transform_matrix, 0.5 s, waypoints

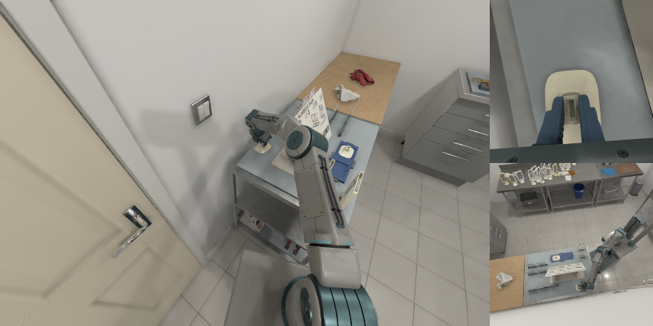R 756 257 57, 36 -19 -91, -48 -88 0, 15. Base. Camera -1 170 746, 64 16 -75, 25 -97 0
matrix: 0.801 -0.481 0.355 0.756 -0.440 -0.876 -0.194 0.257 0.405 -0.001 -0.914 0.057; gripper: 0.015
base: 0.000 0.000 0.000

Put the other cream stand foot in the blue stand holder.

matrix: 0.801 -0.482 0.355 0.719 -0.442 -0.876 -0.193 0.249 0.405 -0.002 -0.915 0.100; gripper: 0.010
